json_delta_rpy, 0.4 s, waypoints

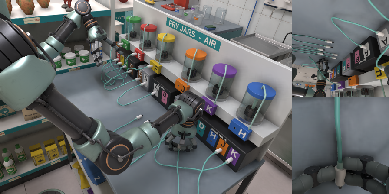R 515 -420 851, -1 1 -100, -52 86 2, 7, tips 0 -13 128, 12 10 130, -12 12 130. L 558 37 1069, 9 -66 -75, 99 14 0, 126, tips 0 75 146, 12 -74 146, -12 -74 147. Base. Camera -28 -668 1516, 63 51 -59, 67 -74 7

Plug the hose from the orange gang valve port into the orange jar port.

{"right": {"position": {"x": 3.2, "y": -9.0, "z": 20.3}, "rotation": {"roll": 0.0, "pitch": 0.1, "yaw": -0.5}, "grip": 0.00, "thumb": {"thumb_x": 0.0, "thumb_y": 14.7, "thumb_z": -9.1}, "index": {"index_x": 0.0, "index_y": -14.0, "index_z": -7.0}, "middle": {"middle_x": 0.0, "middle_y": -14.0, "middle_z": -7.2}}, "left": {"position": {"x": -0.2, "y": -0.1, "z": 0.1}, "thumb": {"thumb_x": 0.0, "thumb_y": 0.2, "thumb_z": 0.2}, "index": {"index_x": 0.0, "index_y": -0.6, "index_z": 0.4}, "middle": {"middle_x": 0.0, "middle_y": -0.3, "middle_z": -0.1}}, "base": {"forward": 0.1, "left": 0.0, "turn_left": 0.0}}
